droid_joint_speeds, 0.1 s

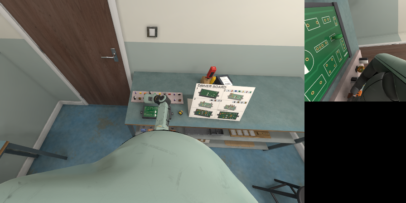R joints -4 17 65 51 -56 -130, 684 179 37, 66 11 -74, -17 99 0, 0, tips 19 44 149, 21 70 150, 8 53 81, -14 49 73. Torso joints 790. Base. Camera 98 16 936, 52 12 -84, 23 -97 0

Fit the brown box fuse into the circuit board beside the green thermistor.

[-0.17, -0.38, 0.79, -0.47, 0.23, 0.93, 1.00, 0.000, 0.000, 0.000, 0.000, 0.007, 0.009, 0.000, 0.000, 0.000, 0.000, 0.000, 0.000, 0.000, 0.000, 0.000, 0.00]
